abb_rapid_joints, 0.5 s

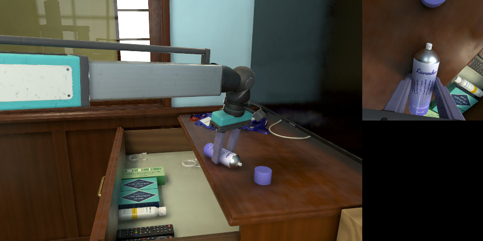R joints 22 86 307 15 -86 -94, 838 -242 839, 8 24 -97, -94 33 0, 45. Torso joints 641. Camera 90 -639 1205, 77 58 -28, 60 -80 -1
MoveAbsJ [21.8,85.7,306.9,14.8,-86.5,-93.6], vmax, fine, tool0;
g_MoveTo 44.7;
Set_torso [640.7];

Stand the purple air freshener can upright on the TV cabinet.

MoveAbsJ [20.1,88.4,296.2,5.6,-88.4,-91.7], vmax, fine, tool0;
g_MoveTo 34.3;
